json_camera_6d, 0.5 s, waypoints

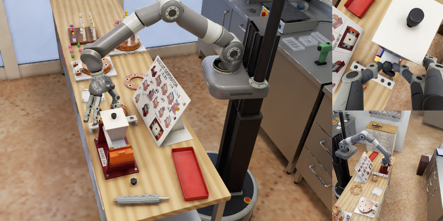R -270 4 1756, 21 90 39, -73 41 -55, 23, tips 0 -25 175, 30 96 176, 0 21 177, -30 108 170. Base. Camera 1333, 5 -77 -64
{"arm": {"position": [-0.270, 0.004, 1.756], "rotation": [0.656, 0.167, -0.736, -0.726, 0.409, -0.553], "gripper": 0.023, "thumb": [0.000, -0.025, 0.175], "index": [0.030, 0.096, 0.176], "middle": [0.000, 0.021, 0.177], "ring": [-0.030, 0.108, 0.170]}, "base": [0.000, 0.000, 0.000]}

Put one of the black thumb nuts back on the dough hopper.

{"arm": {"position": [-0.270, 0.008, 1.759], "rotation": [0.656, 0.168, -0.736, -0.726, 0.409, -0.554], "gripper": 0.008, "thumb": [0.000, -0.014, 0.171], "index": [0.030, 0.096, 0.176], "middle": [0.000, 0.002, 0.170], "ring": [-0.030, 0.109, 0.170]}, "base": [0.000, 0.000, 0.000]}
